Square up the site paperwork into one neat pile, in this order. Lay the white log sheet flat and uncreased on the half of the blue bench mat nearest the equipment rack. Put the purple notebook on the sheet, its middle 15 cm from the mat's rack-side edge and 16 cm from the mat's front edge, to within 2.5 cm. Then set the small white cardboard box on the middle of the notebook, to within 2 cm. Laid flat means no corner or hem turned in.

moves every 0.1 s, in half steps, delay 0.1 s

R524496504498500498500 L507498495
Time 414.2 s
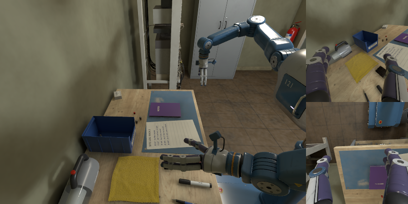C536 R579625496504600502493502400126t500425646i512574647m488574647e659545510 L516601331420529553560532574126t500575645i512426647m488426647e612521273

R528496504495506495500
R518494501496514497500
R507490495494528499500
R498488488492542501500
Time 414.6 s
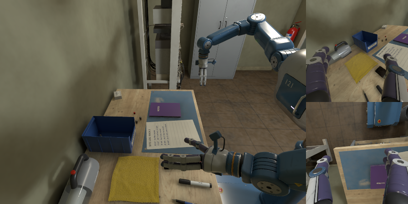C536 R579624495506600499486500401126t500425646i512574647m488574647e658543509 L516601330420529552559532574126t500575645i512426647m488426647e613522272

R494488485490550502500
R493486483490554502500
R491484482488558502500
R491484482488558502500
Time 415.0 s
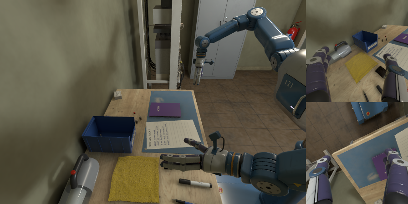C536 R574622491502600491450494413126t500425646i512574647m488574647e654535505 L516601330420529552559532574126t500575645i512426647m488426647e613522272

R489486482488558502500
R489486480488558502500
R489486480488556502500
R491486482490556502500
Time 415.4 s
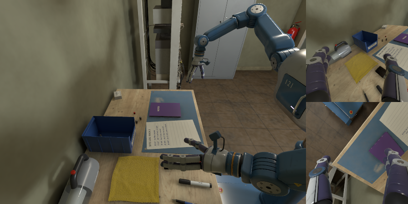C536 R567619486494598482416485447126t500425646i512574647m488574647e651530502 L516601330420529552559532574126t500575645i512426647m488426647e613522272

R491486482490556502500
R489486480488558502500
R489486480488556502500
R491486480488556502500
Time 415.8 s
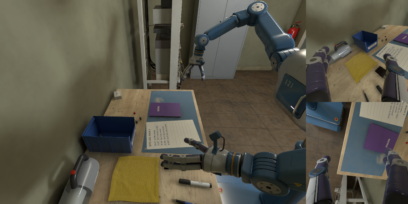C536 R561616481484597480403481487126t500425646i512574647m488574647e650527500 L516601330420529552559532574126t500575645i512426647m488426647e613522272

R489486480488558502500
R489488480488558500500
R489488480488558500500
R489488480490558502500
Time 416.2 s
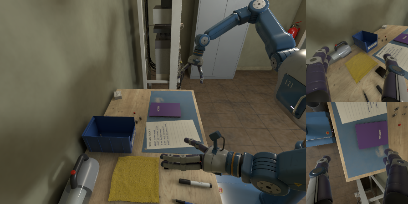C536 R555614477475595480405481525126t500425646i512574647m488574647e648524497 L516601330420529552559532574126t500575645i512426647m488426647e613522272

R489488482490556502500
R489486482488556502500
R487486480488556502500
R487488480488558502500
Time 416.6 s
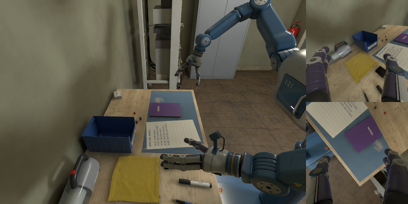C536 R549612472466593485424482563126t500425646i512574647m488574647e645518491 L516601330420529552559532574126t500575645i512426647m488426647e613522272

R487488480490558502500
R485488479490558502500
R483488479490558502500
R483488479488556502500
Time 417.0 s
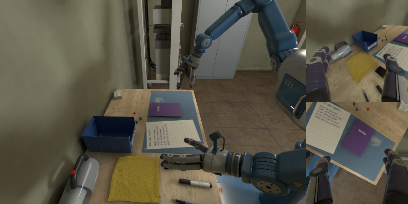C536 R542609466460591496463488592126t500425646i512574647m488574647e637507476 L516601330420529552559532574126t500575645i512426647m488426647e613522272

R483488481489554504500
R482488483489554504500
R488490486491544503500
R493492491494530501500
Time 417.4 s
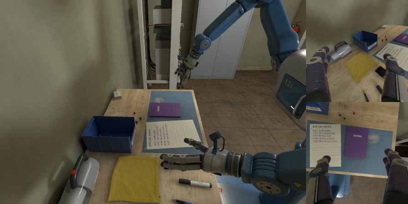C536 R537607462458591504497494600126t500425646i512574647m488574647e632503464 L516601330420529552559532574126t500575645i512426647m488426647e613522272

R501496496496518501500
R506498503
hold
hold
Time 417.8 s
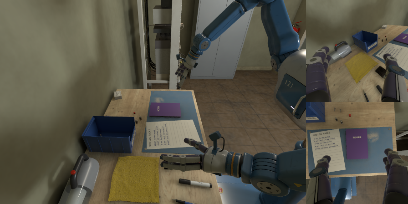C536 R536606461458591506508497600126t500425646i512574647m488574647e630502458 L516601330420529552559532574126t500575645i512426647m488426647e613522272

hold
L505498491
hold
R510498504
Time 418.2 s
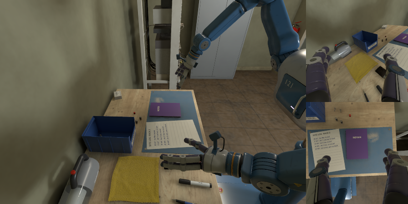C536 R536606461458591506507497600126t500425646i512574647m488574647e630502458 L516601330420529552559532574126t500575645i512426647m488426647e613522272

R512498504
hold
hold
R508498503
R508502503 L507502493
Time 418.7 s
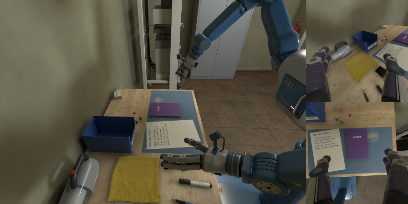C536 R536606461458591506507497600126t500425646i512574647m488574647e630502458 L516601330420529552559532574126t500575645i512426647m488426647e613522272

R508510503e457532489 L507510493e461508544
R508524503e457544489 L505522493e461520544
R507534505e459556490 L505532493e461530544
R507544505e457562491 L505542493e459538544
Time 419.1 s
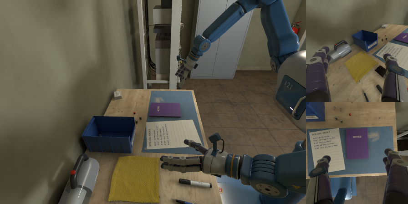C536 R536609461458591506507497600126t500425646i512574647m488574647e630504458 L516604330420529552559532574126t500575645i512426647m488426647e613524272

R508552503e453566491 L505552493e454544546
R508550503e455564489 L507548495e456542546
R508542503e459560490 L505538495e461538543
R510538504e461560490 L507536493e463538543
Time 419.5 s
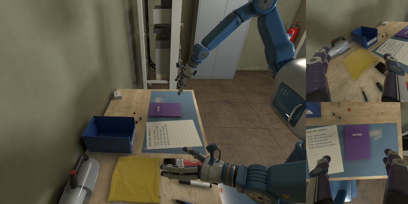C536 R536620461458591506507497600126t500425646i512574647m488574647e629516458 L516616330420529552559532574126t500575645i512426647m488426647e611536273

R510538504e459560490 L507538493e461538541
R510540504e459560490 L507538493e463538541
R508540503e459560490 L505538493e463538543
R506538503e461560490 L505538495e463538541
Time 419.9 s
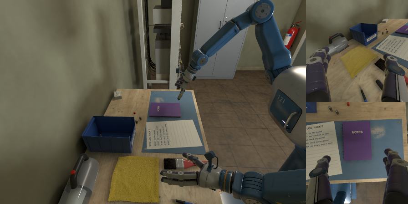C536 R536629461458591506507497600126t500425646i512574647m488574647e629525458 L516624330420529552559532574126t500575645i512426647m488426647e611545273

R507538505e461560490 L505536495e463538541
R508540503e461562492 L505538493e463540541
R508538503e461560490 L505536493e464538539
R508538503e463558490 L507536495e466538539
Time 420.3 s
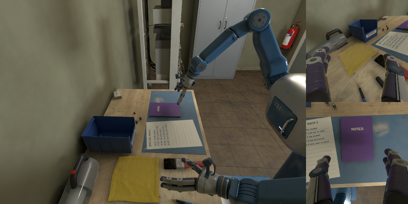C536 R536638461458591506507497600126t500425646i512574647m488574647e629533458 L516633330420529552559532574126t500575645i512426647m488426647e611553273

R508540503e463560492 L507540495e464540539
R508540503e461560492 L505538495e464540539
R508538503e463560490 L505536495e466540539
R508536503e465560491 L505534495e470540536
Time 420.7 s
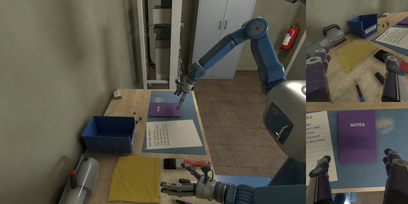C536 R536645461458591506507497600126t500425646i512574647m488574647e629540458 L516641330420529552559532574126t500575645i512426647m488426647e611560274

R506526503e469554491 L505526493e474534534
R508514503e467540491 L505514493e470520534
L507502495
hold
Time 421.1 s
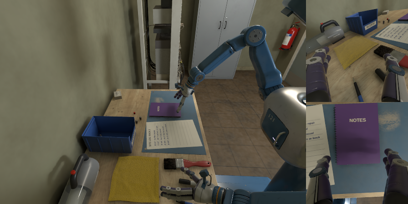C536 R536651461458591506507497600126t500425646i512574647m488574647e630547458 L516647330420529552559532574126t500575645i512426647m488426647e612567273

hold
hold
R506500503
Rt500499499i500502499m500502499
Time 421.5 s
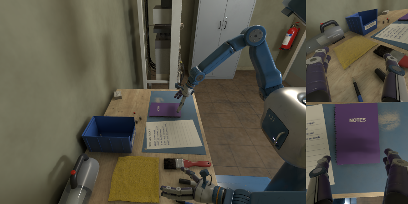C536 R536651461458591506507497600126t500425646i512574647m488574647e630547458 L516647330420529552559532574126t500575645i512426647m488426647e612567273

Rt500492496i500508496m500508496
Rt500482489i500518490m500518490
Rt500477483i500524485m500524485
Rt500480484i500522485m500522485
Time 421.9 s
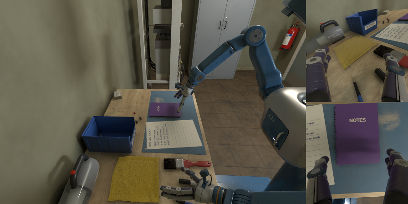C536 R536651461458591506507497600126t500418642i512581643m488581643e629547458 L516647330420529552559532574126t500575645i512426647m488426647e612567273

hold
hold
Rt500498498
hold
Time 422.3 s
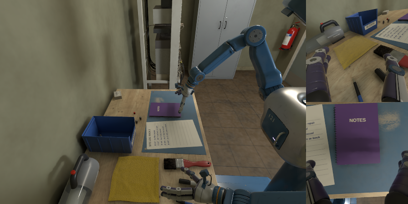C536 R536651461458591506507497600126t500399627i512602629m488602629e629547458 L516647330420529552559532574126t500575645i512426647m488426647e612567273

R506504503t500505504i500494503m500494503
R506514503
R503528505500500502500t500505504i500494503m500494503
R501542506500498502500t500505504i500496502m500496502
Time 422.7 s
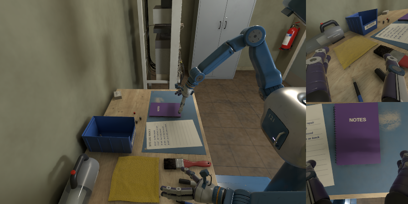C536 R536652461458591506507497600126t500401629i512597632m488597632e629548458 L516647330420529552559532574126t500575645i512426647m488426647e612567273

R499546506t500502502
R501542506t500502502
R503528505t500502501i500497502m500497502
R508518503502500502500i500500501m500500501
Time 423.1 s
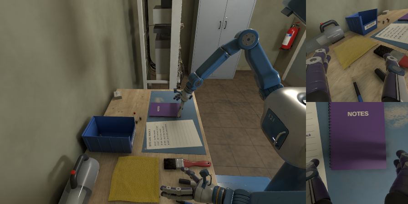C536 R534662462457590505506497600126t500405632i512593634m488593634e622552459 L516647330420529552559532574126t500575645i512426647m488426647e612567273

R510510504t500501501i500501500m500501500
Ri500501499m500501499
hold
Rt500503503i500497502m500497502
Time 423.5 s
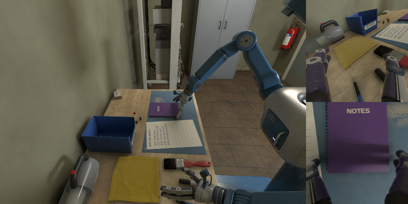C536 R534664462457590505506497600126t500406633i512593635m488593635e621553459 L516647330420529552559532574126t500575645i512426647m488426647e612567273

Rt500512508i500488508m500488508
Rt500512509
Rt500502501i500499501m500499501
Rt500503502i500498501m500498501
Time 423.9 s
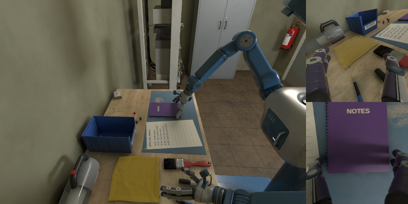C536 R534664462457590505506497600126t500415639i512585640m488585640e621553459 L516647330420529552559532574126t500575645i512426647m488426647e612567273

Rt500507503i500496501m500495502
Rt500513506i500490505m500489505
hold
hold
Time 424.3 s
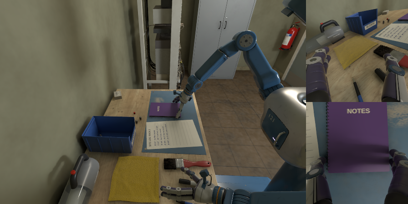C536 R534664461457590505506497600126t500417640i512580642m488585640e621553459 L516647330420529552559532574126t500575645i512426647m488426647e612567273

Rm500489505
Rm500488506
R510502504i500497501
R505502507m500487506
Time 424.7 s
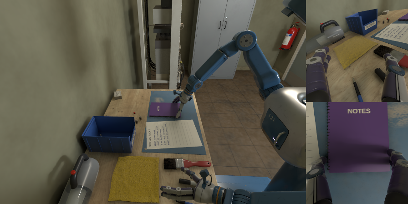C536 R534664461456590505506497600126t500418641i512577644m488585640e621553459 L516647330420529552559532574126t500575645i512426647m488426647e612567273

R498502514t500512506i500494503m500483508
R484502524
R470502536
R459502544t500511505i500500501m500488505
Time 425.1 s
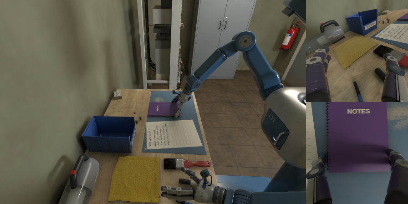C536 R530663464457590505506497600126t500417641i512574645m488584641e619555461 L516646330419529552559532574126t500575645i512426647m488426647e612567273

R452504549t500509504i500503499m500490505
R446504546t500507503i500504498m500492504
R443502542t500506503i500504498m500492504
R438502533t500508504i500501499m500488505
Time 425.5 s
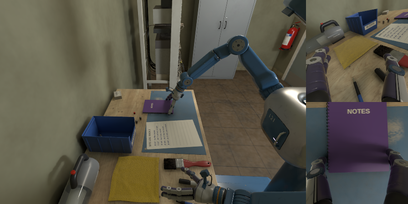C536 R521663472457590505506497600126t500417641i512576645m488585641e614560463 L516646330419529552559532574126t500575645i512426647m488426647e612567273

R437504525t500513506i500495502m500485507
R434502518t500514506i500492503
R431502514
R432504510t500511505i500497502m500487506
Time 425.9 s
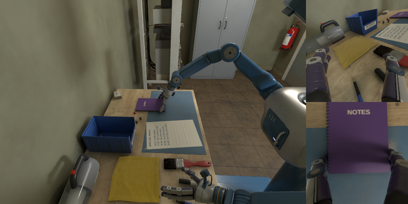C536 R507663477457590505506497600126t500418641i512576645m488585641e605569461 L516646330419529552559532574126t500575645i512426647m488426647e612567273

R434504508t500508504i500501500m500488505
R440504507t500506502i500502499m500490504
R455514503500500498500t500504502i500503498m500491504
R476518498t500503501i500504498
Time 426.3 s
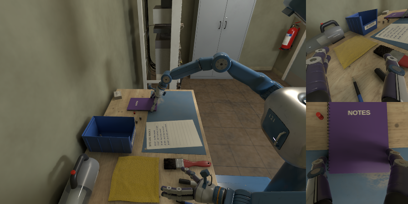C536 R491664479457590506506497600126t500418641i512576645m488585640e593585457 L516646330419529552559532574126t500575645i512426647m488426647e612567273

R492518497498500498500i500502500m500493504
Rt500501501i500499501m500497502
Rt500500499m500501499
R523518493t500498499i500499501m500503498
